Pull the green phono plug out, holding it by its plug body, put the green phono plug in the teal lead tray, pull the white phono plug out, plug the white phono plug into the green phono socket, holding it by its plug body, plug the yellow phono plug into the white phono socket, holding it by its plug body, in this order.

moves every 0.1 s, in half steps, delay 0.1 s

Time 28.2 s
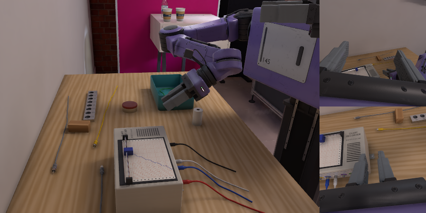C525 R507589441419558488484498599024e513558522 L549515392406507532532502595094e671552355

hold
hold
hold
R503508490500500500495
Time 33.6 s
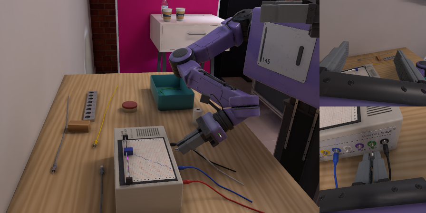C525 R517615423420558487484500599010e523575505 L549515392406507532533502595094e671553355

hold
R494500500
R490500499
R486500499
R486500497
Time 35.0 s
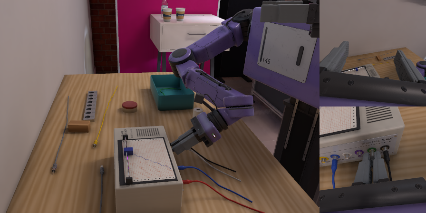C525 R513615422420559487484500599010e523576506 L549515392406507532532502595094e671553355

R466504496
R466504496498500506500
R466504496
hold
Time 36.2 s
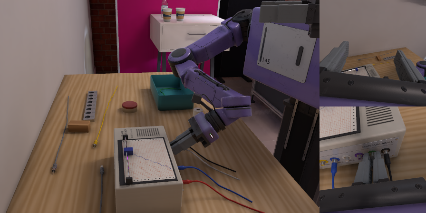C525 R512615422420558487484500599010e523576506 L549515392406507532533502595094e671553355

hold
R504498502500500500510
R504498502500500500509
hold
hold
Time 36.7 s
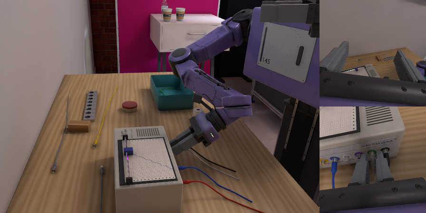C525 R513615422420558487484500599019e523575506 L549515393406507532533502595094e671553355

R504496502
R516488503
R527474506500500500510
R535458510
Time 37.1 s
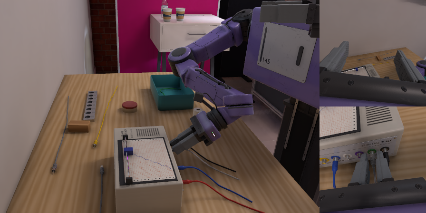C525 R515614423420558487484500599019e522574505 L549515392406507532533502595094e671553355

R519446515
R491438521e479464516
R464440525500494500500e477478542
R450448524500484500500e479500568
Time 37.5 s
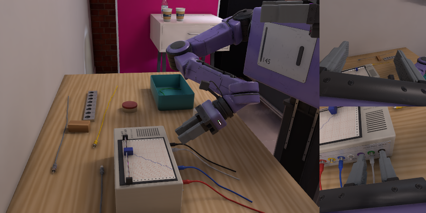C525 R515604426420558486483500599029e519568507 L549515392406507532533502595094e671553355

R441458522500472500500e482516590
R431466523500462500500
R426470525500454500500
R420474528498452502500
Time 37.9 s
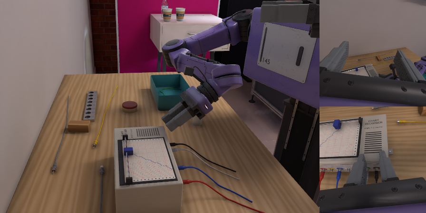C525 R504598429425559471464500593029e517571524 L549515392406507532533502595094e671553355

R418480530498452502500
R418486530498452500500
R420492530498450500500
R420496532498450500500
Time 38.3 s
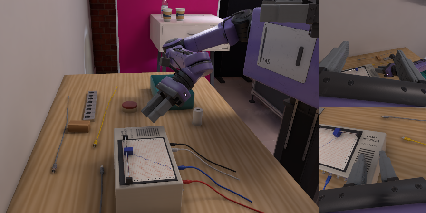C525 R490595434436559451439500580029e518573544 L549515392406507532533502595094e671553355

R420502534498450500500
R420504536498450500500
R422510536498450500500
R422514536498452500500
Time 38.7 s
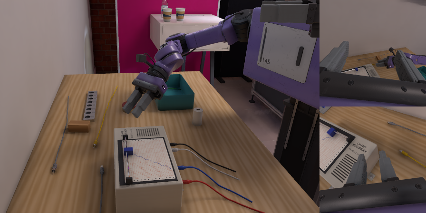C525 R477596440452559435419500559029e521569557 L549515392406507532533502595094e671553355

R422518536498452500500e506480528
R422524536498452500500e501488508
R424530536498452500500e497500492
R428536533498452500500
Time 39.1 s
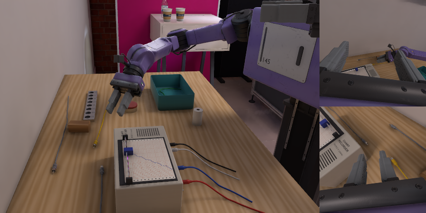C525 R464600446472559424406500534029e522567560 L549515392406507532532502595094e671553355

R434542531496452500500
R442550526496452500500
R453552519496456500500
R465550513498466502500
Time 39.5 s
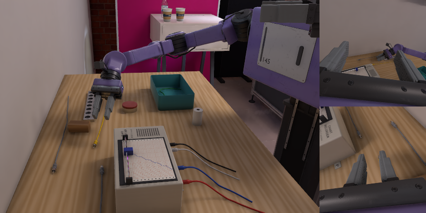C525 R454608450494558419400501508029e519570551 L549515392406507532532502595094e671553355

R476546504498478502500
R486544499
R494534496
hold
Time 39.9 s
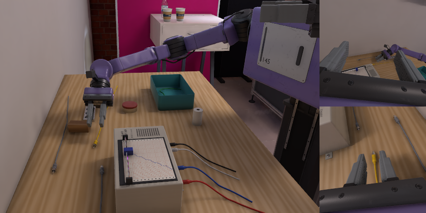C525 R450615450502557418400500498029e518572543 L549515392406507532532502595094e671553355

hold
R500502500
hold
hold
R501508492
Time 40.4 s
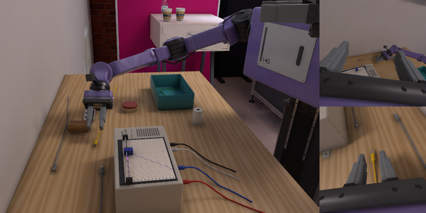C525 R450616450502557418400500498029e518572542 L549515392406507532533502595094e671553355

R503518484
R504528474502502500500
R504534470
R502534472
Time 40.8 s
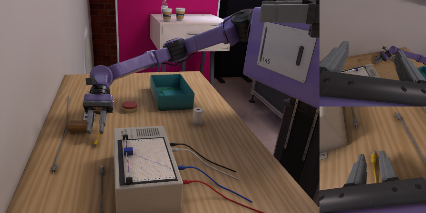C525 R451620447501558418400500499029e518573539 L549515392406507532532502595094e671553355

R502530476500502500500
R501524484
R501516490
hold
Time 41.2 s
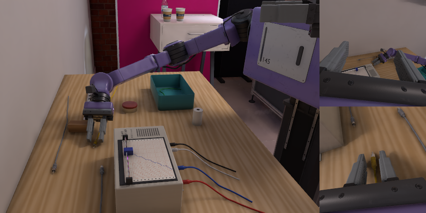C525 R451625444501558418400500499029e518575535 L549515392406507532532502595094e671553355

R500504498
hold
R500500500500500500472
R500500500
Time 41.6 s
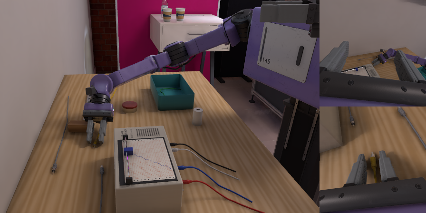C525 R451625443501558418400500500023e518575535 L549515392406507532533502595094e671553355

hold
hold
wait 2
R500486506
R501468512
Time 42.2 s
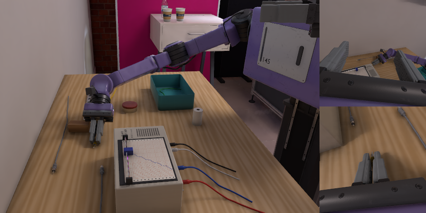C525 R451625443501558418400500500010e518575535 L549515392406507532533502595094e671553355

R501434520500508500500
R504404526500516500500
R510378523500524500500
R517366517498530500500
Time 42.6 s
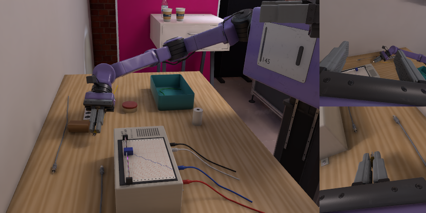C525 R451611447494558419400500507010e518571546 L549515392406507532533502595094e671553355

R528364504498534500500
R535366491498538500500e504450558
R545370479498538500500e501450540
R552376468500538500500e498454522
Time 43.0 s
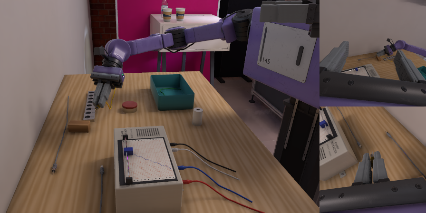C525 R457588447477558422404500528010e519562558 L549515393406507532533502595094e671553355

R561384457500538500500
R571394451498540498500
R580406444498540500500
R590420439498540500500
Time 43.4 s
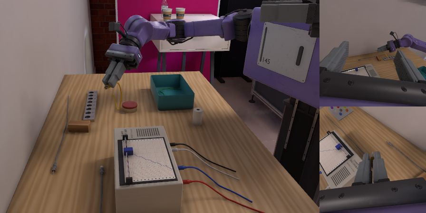C525 R468570439460557428412500548010e517555556 L549515392406507532533502595094e671553355

R597438433500540500500
R603458430500540500500e473472410
R609480430500540500500e475470400
R613500432498538500500e482468385
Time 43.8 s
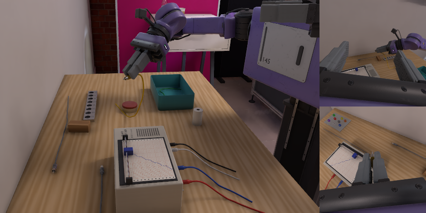C525 R485562428445558439426500567010e513549543 L549515392406507532532502595094e671552356

R614524438498538500500e489466380
R610540442500538502500e498468368
R607562448500540502500
R599578455500540500500
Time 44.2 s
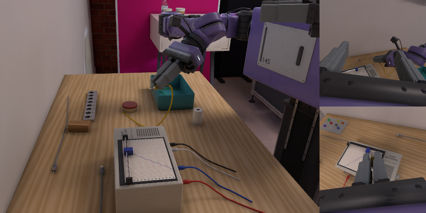C525 R504568418433557453442500582010e512544522 L549515392406507532532502595094e671552355

R589594461500538500500
R578608470500538500500
R565618477500538500500
R551626482500538500500
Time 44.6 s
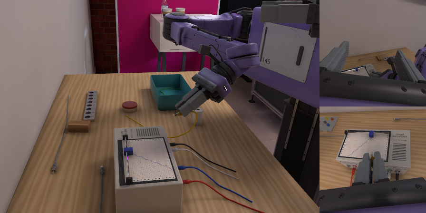C525 R518585412424557469462500593010e517544501 L549515392406507532532502595094e671552355

R533628486500536500500
R517626489500534500500
R502608494500524500500
R492586497
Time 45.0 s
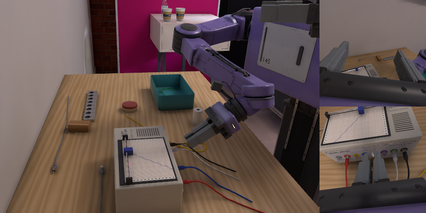C525 R522606410419556485482500598010e525553488 L549515392406507532532502595094e671552355

R488560497
R488540499
R492522499
R496510500
